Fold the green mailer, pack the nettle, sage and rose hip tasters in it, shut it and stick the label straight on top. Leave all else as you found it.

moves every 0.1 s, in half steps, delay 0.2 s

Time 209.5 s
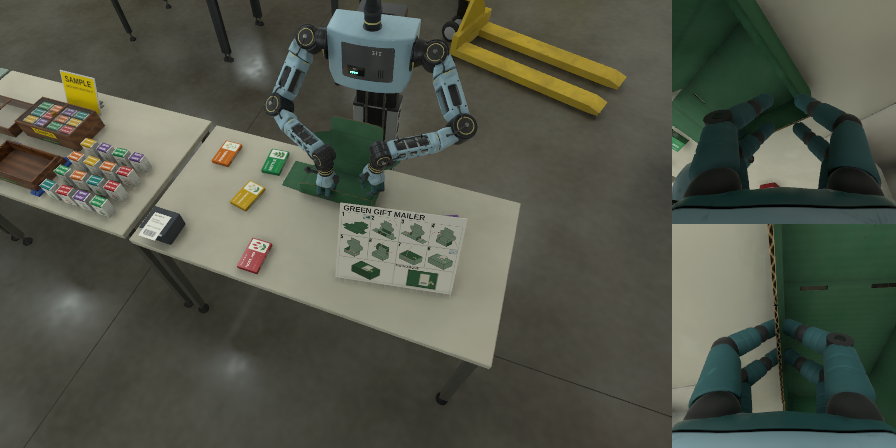C556 R478837515500600500539500592000t519492627i519504626m481505626r481493627e433775576 L520819506488599511547515413022t518519631i519481631m481481631r481519631e598764524

L464502490486582495500
L466514491486578495500t500502500i500498500m500498500r500502500
L467534493486572495500
L475556494489556496500t500498499i500504499m500504499r500496499
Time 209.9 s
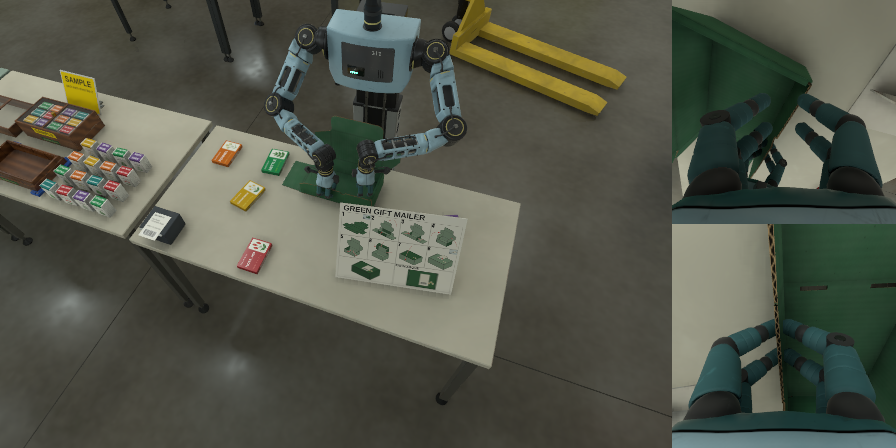C556 R478837515500600500539500592000t519492627i519504626m481505626r481493627e433775576 L512820504497600506493505400028t518522631i519478631m481478631r481522631e587761520

L485572497t500493498i500510497m500511497r500490497
Rt500507497i500488494m500488494r500514493 L496568498497512500500t500497500i500505499m500505499r500496499
Rt500499500i500500501m500501500r500501500 L500550500t500490497i500516494m500516494r500485495
Rt500498500i500502500m500502500r500498500 L503530500t500498502i500501502m500500502r500499502
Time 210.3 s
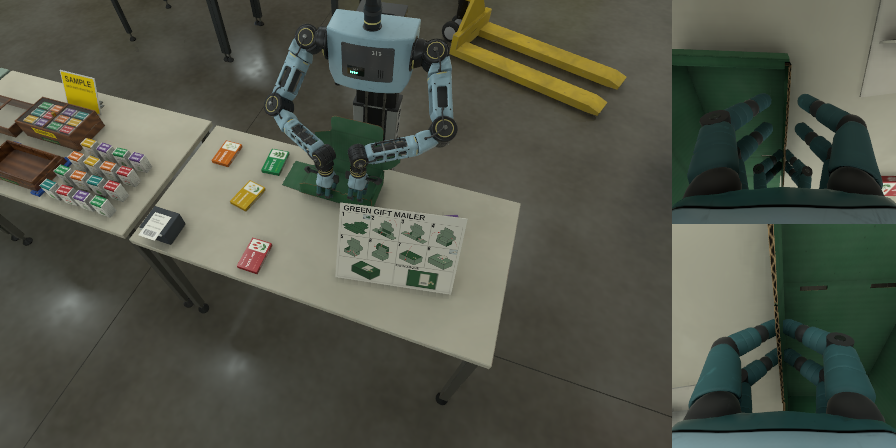C556 R478837515500600500539500592000t519492627i519504626m481505626r481493627e433775576 L508828502501600501464501407023t518520630i519481630m481481630r481519630e582762520

Rt500496500i500504500m500504500r500496500 L501518502t500502501i500497502m500498502r500502502
R500484503t500492501i500510501m500509501r500491501 L501512502t500496499i500505499m500505499r500495499
R501438504t500490503i500515503m500514503r500488502 Lt500496500i500502501m500502501r500498501
R492404506t500484504i500519504m500518504r500484503 Lt500497501m500502501
